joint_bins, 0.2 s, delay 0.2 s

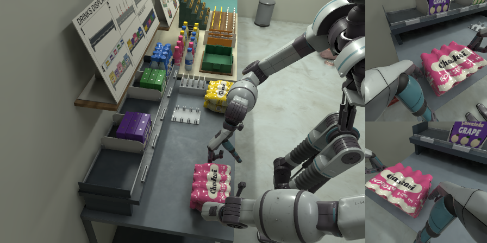R joints 51 18 -74 109 32 -76 78, 450 210 70, -39 32 -86, 92 19 -35, 85, tips 21 -14 152, 21 130 153, 8 54 93. L joints 69 86 -93 102 105 -34 1, 447 481 70, -38 -33 -86, -92 17 34, 85, tips 21 14 152, 22 -130 153, 8 -54 93. Torso joints 535. Base. Camera 562 1095 1089, 8 -74 -67, -99 -15 5

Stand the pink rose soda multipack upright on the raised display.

128 122 127 123 126 126 129 182 128 128 128 129 127 128 128 128 128 127 126 128 132 119 129 139 182 128 128 128 128 128 128 128 128 128 128 128 128 128
